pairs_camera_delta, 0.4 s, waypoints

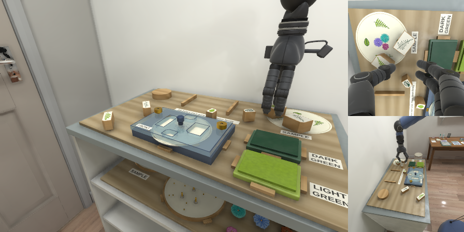R 289 -36 497, 4 91 42, -59 36 -72, 51, tips 0 -37 177, 15 36 178, -15 36 178. Camera 276, -5 -90 -43

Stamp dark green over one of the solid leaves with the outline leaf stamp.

position x=-48 y=-10 z=+24 rotation rx=-0.8 ry=-27.1 rz=-13.1 grip=+1 thumb thumb_x=+0 thumb_y=+0 thumb_z=-1 index index_x=+0 index_y=+0 index_z=+0 middle middle_x=+0 middle_y=+0 middle_z=+0
